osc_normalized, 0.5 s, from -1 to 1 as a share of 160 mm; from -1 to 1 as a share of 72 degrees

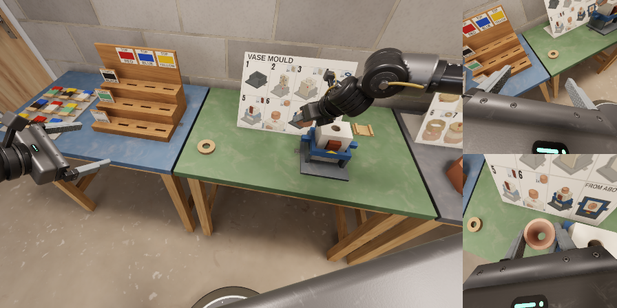R 589 -389 184, 60 4 -80, 5 -100 -1, 55. L 530 226 278, 60 -62 -51, -80 -48 -36, 110. Base. Camera 124 -19 652, 61 -15 -77, -24 -97 0

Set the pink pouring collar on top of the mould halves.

[-0.194, -0.571, 0.037, -0.003, 0.046, -0.091, 0.18, 0.000, 0.000, 0.000, 0.000, 0.000, 0.000, -1.00, 0.000, 0.000, 0.000]
